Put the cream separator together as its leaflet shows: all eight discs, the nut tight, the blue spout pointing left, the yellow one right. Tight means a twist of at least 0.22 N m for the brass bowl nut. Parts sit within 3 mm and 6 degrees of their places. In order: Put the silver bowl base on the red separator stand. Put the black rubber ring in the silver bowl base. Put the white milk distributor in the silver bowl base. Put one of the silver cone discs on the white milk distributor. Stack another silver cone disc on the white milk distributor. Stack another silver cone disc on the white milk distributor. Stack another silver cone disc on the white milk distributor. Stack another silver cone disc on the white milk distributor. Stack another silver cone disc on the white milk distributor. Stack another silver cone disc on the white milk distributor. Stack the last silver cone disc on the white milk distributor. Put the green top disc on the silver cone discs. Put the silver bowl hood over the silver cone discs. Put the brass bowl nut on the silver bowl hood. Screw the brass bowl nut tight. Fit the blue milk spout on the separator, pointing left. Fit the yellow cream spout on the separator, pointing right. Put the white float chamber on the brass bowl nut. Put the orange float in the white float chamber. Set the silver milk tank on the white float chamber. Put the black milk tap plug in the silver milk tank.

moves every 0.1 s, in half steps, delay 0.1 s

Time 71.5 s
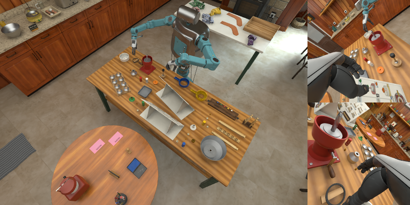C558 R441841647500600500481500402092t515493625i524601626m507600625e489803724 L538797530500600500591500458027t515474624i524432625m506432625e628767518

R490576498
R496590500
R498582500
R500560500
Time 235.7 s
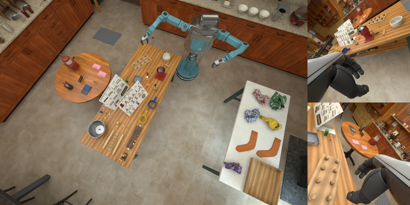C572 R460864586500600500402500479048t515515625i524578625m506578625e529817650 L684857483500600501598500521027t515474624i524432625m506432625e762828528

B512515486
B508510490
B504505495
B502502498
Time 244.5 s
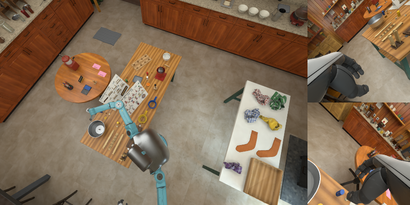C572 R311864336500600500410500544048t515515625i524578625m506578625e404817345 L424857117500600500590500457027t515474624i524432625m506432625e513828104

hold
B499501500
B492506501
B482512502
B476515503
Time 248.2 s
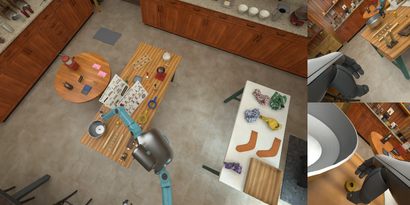C572 R319934335500600500411500546048t515515625i524578625m506578625e398841335 L434857117500600500591500457027t515474624i524432625m506432625e524828105

hold
hold
Rt500504500i500497500m500497500
Rt500510500i500492500m500491500
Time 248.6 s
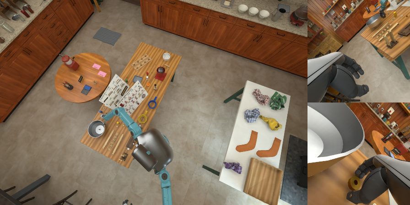C572 R319937335500600500411500546048t515515625i524578625m506578625e397844334 L434857117500600500591500457027t515474624i524432625m506432625e524828105

Rt500512500i500488500m500488500
Rt501503500i500499500m500499500
Rt501507499i500497500m500497499
Rt501510497i499496499m500497498
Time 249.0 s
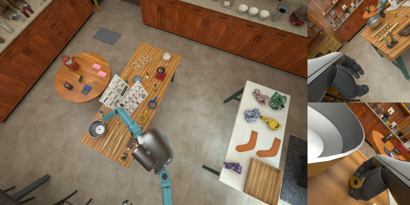C572 R319937335500600500411500546032t515524625i524571625m506570626e397843334 L434857117500600500591500457027t515474624i524432625m506432625e524828105

Rt501511498i499494499m500494499
Ri499494499m500495499
hold
hold
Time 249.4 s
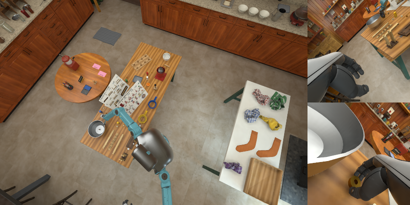C572 R319937335500600500411500546027t515527624i524570625m506568625e397843334 L434857117500600500591500457027t515474624i524432625m506432625e524828105

hold
R502478499
R509450498
R519422499
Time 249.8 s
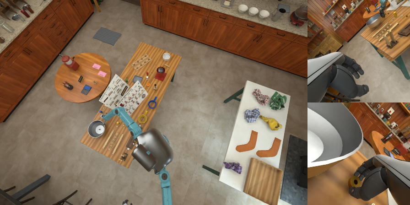C572 R320934335500600500411500546027t515526624i523569626m506568625e398842335 L434857117500600500591500457027t515474624i524432625m506432625e524828105

R530408495
R536402495
R541404494e545430526
R541404494500500498500e552434523
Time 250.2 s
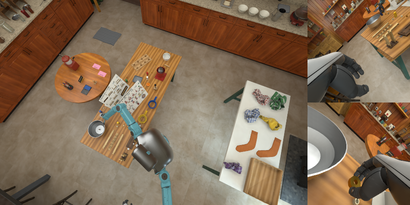C572 R326915334499600500411499546027t515526624i523569626m506568625e404828341 L434857117500600500591500457027t515474624i524432625m506432625e524828105

R543404494
R541404494
R541404494
R541402494
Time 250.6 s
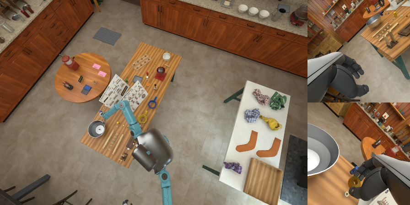C572 R335895333499600501411499546027t515526624i523569626m506568625e416814345 L434857117500600500591500457027t515474624i524432625m506432625e524827105

R541402492
R541404492
R541406494
R534418494
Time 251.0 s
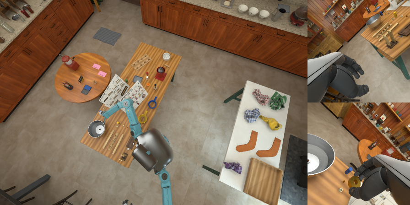C572 R343875331499600501411499546027t515526624i523569626m506568625e428802345 L434857117500600500591500457027t515474624i524432625m506432625e524827105

R526438496
R513466499
R504488499
hold
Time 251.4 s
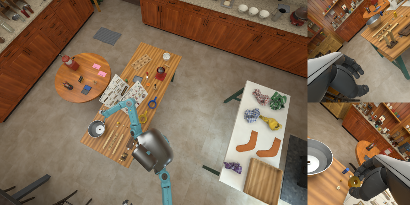C572 R348864330500600500411500546027t515526624i523569626m506568625e436796344 L435857117500600500591500457027t515474624i524432625m506432625e524827105

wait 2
B499498498
B494494492
B488488483
B481482474
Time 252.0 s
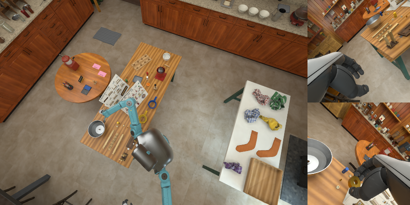C572 R349864333500600501412500547027t515526624i523569626m506568625e437796346 L433857118500600501590500457027t515474624i524432625m506432625e523827106

B474476466
B468471458
B463467451
B459463445
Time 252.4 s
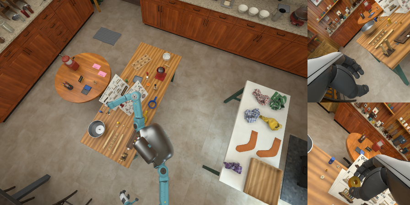C572 R362864361500600500417500556027t515526624i523569626m506568625e452796365 L425857139500600501585500448027t515474624i524432625m506432625e512827118

B455460440
B452458436
Rt500509498i500495499 B449456434
B448455432
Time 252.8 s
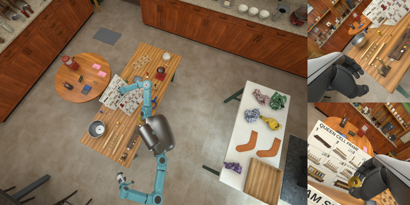C572 R394864408500600500428500570027t515526624i523569626m506568625e482796396 L415857179501600500574500433027t515474624i524432625m506432625e497827141

B448455432
B449455433
B451457435
B453459438
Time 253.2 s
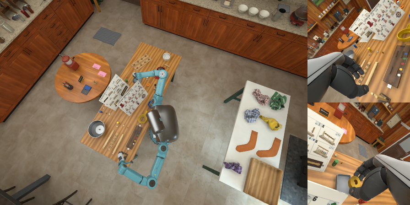C572 R440864454500600500444500583027t515527624i524569626m506568625e524796424 L414857225501600500559500419027t515474624i524432625m506432625e486827172

B456462442
B461465448
B466469454
B471473461
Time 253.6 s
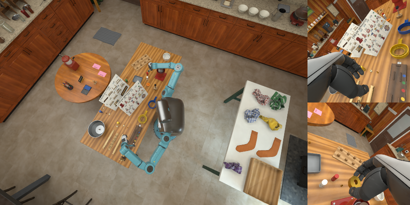C572 R487864486500600500460500592027t515527624i524569626m506568625e564796440 L420857265501600500544500410027t515474624i524432625m506432625e481827199

B477479469
B484485478
B491491487
B497496495
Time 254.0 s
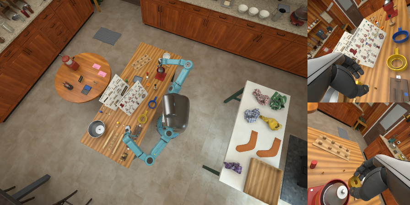C572 R514864499500600500469500595027t515527624i524569626m506568625e587796446 L426857286500600500535500406027t515474624i524432625m506432625e481827214

hold
hold
hold
hold
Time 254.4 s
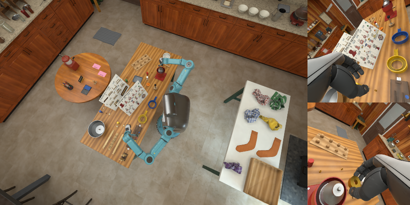C572 R516864500500600500470500595027t515527624i524569626m506568625e588796447 L426857287501600500534500406027t515474624i524432625m506432625e481827216

hold
hold
R500504500
R496524499
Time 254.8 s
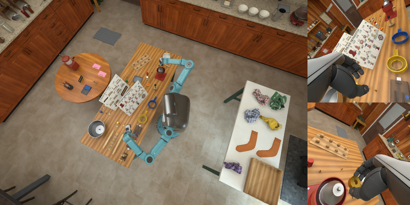C572 R516864500500600500470500595027t515527624i524569626m506568625e588796447 L426857287500600500534500406027t515474624i524432625m506432625e481827216

R493548496
R491562496
R491560496t502509498
R494538499
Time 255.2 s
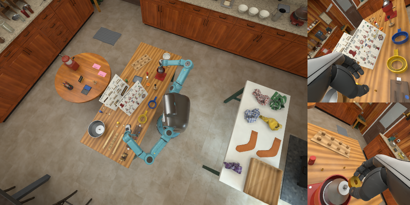C572 R515874499500600500470500595027t515527624i524569626m506568625e586798450 L426857288500600500534500406027t515474624i524432625m506432625e481827216

R498514500
hold
hold
R500500500
R500506498
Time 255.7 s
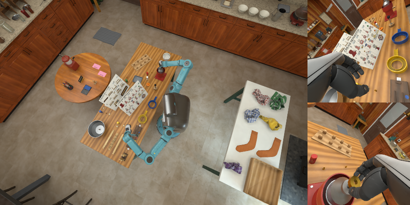C572 R514878499500600500470500595027t516526624i524569626m506568625e585800452 L427857288500600500534500406027t515474624i524432625m506432625e481827216

R501510496
R502510499
R502510499
R502512499
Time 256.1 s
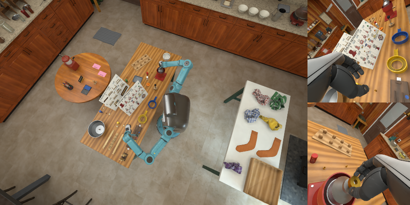C572 R515879499500600500470500595027t516526624i524569626m506568625e585801452 L426857288500600500534500406027t515474624i524432625m506432625e481827216

R500512500
R500508500
R500504500
hold
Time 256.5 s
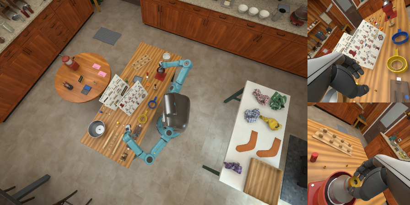C572 R515882499500600500470500595027t516526624i524569626m506568625e585802453 L426857288500600500534500406027t515474624i524432625m506432625e481827216

hold
R500500500500538500500t500512497i499494498m500495498
R500500500500568500500t500511497
R498500501500554500500t500504500i500498500m500498500
R498500501500518500500t501499500i500501500m500501500
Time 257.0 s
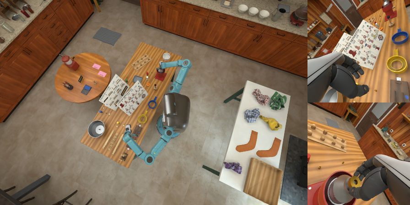C572 R515882499500600500493500600027t515527624i524569625m507568625e581804456 L427857288500600500534500406027t515474624i524432625m506432625e481827216

R498500501500464500500t501498500i500502500m500501500
R498502500500420498500t502498500i500503500m500502500
R500500500500410500500t501498500i500503500m500503500
R500500498500418500500t500497500i500503500m500504500
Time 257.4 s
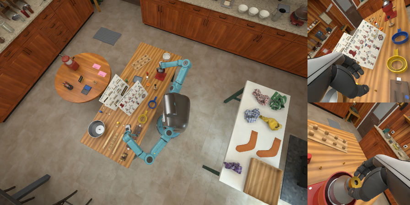C572 R514882499501600500475500597031t515524624i524571625m507570625e583802454 L427857288500600500534500406027t515474624i524432625m506432625e481827216

R500500498500426500500t500497500
R501498502500436500500
R503496505500444502500e519520499
R501498504500448500500t500499500
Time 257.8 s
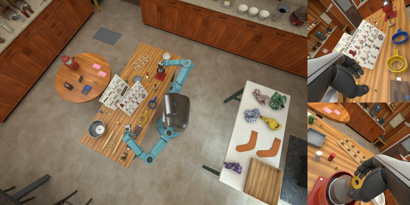C572 R515882499501600500429501570037t516521625i524574625m507573625e586798450 L426857288500600500534500406027t515474624i524432625m506432625e481827216

R500502500500444500500
R500502500500434500500
R499500498500424500500
R499500498500412500500
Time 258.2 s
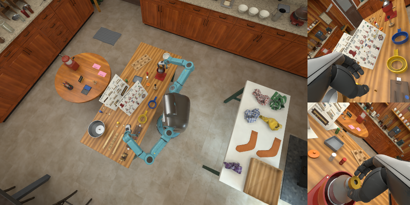C572 R515882499500600500407500536038t516521624i524574625m507574625e593812452 L427857288500600500534500406027t515474624i524432625m506432625e481828216

R498502500500402498500e459572539
R498500500500394498500t500505500i500495500m500495500
R500500500500392498500i500490500m500490500
R500502500500412500500t500505500m500495500
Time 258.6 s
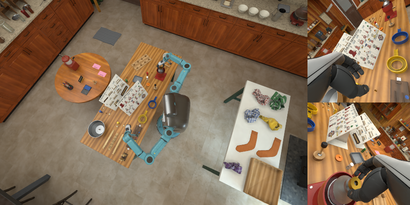C572 R514882499500600500405500468037t516521625i524573625m507573625e586827460 L427857288500600500534500406027t515474624i524432625m506432625e481827216

R500500500500456498500t499500500i500495500m500495500
R502502500500508498500t500505499i499500500m500499500
R502502500500560498500t500512497i499497499m500496498
R502502500500594498500t501519495i499494498m499493497
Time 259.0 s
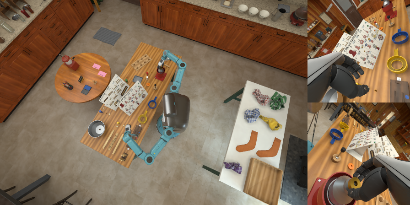C572 R514882499500600500422500438029t515523625i524566626m507567626e577829464 L426857288501600500534500406027t515474624i524432625m506432625e481827216

R502500500500606500500t502519495i499492498m499492497
R502500500500602500500t503519495i498491497m499491497
R502500500502594500500
R502500500502586500500
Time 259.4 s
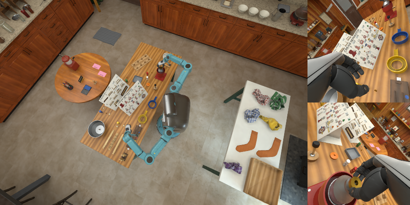C572 R515882499501600500400501503026t515526624i524566625m506567625e591822456 L427857287500600500534500406027t515474624i524432625m506432625e481827216

R502500500501576502500e495422478
R500500500501566502500
R500500498500560502500e473438491
R499500498500560500500e488482499
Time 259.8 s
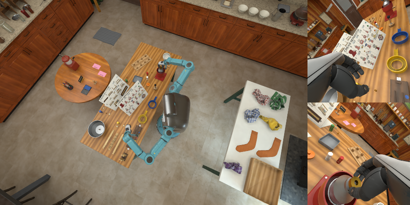C572 R515882499501600500417500556026t516526624i524567625m506567625e591806451 L426857287500600500534500406027t515474624i524432625m506432625e481827216

R500500498500570500500e498516508
R500500500502580500500
R500500502502592500500
R500500502502600500500t501516496i499491498
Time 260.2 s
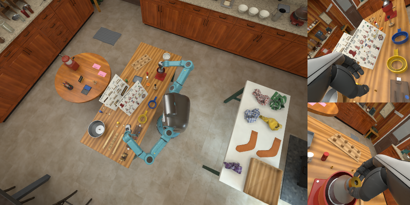C572 R515882499500600500454500589026t516526624i524567625m506567625e589806452 L427857288500600500534500406027t515474624i524432625m506432625e481828216

R500500500502576500500t500507499i500496499m500496499
R500500500500536500500t500499500i500501500m500501500
R500500500500480498500
R500500500500428498500t500499500i499502500m500502500
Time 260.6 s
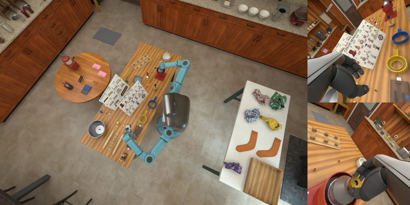C572 R514882499500600500504500600027t515525624i524567625m506567625e582810458 L426857288500600500534500406027t515474624i524432625m506432625e481828216

R500500498500408500500t500499500i500502500m500502500
R500500498498412500500t500497500i500504500m500504500
R500500498498418500500
R500498502500428502500
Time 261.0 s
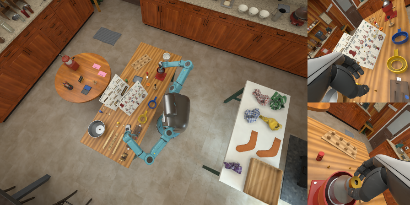C572 R515882499501600500450501587032t516523624i524571625m506570625e588804452 L427857287500600500534500406027t515474624i524432625m506432625e481828216

R501496504501438502500m500501500e516514496
R501498504502442500500e530556505
R500500500500438500500m501501500
R500502500498430500500
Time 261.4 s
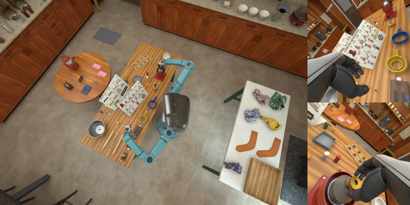C572 R515882499501600501416500554036t515521624i524573625m506573625e592808451 L426857287501600500534500406027t515474624i524432625m506432625e481828216

R498502500498422500500
R498500500500412500500
R498500500500402500500t500501500m500499500
R500500500500394500500t500505500i500495500m500495500
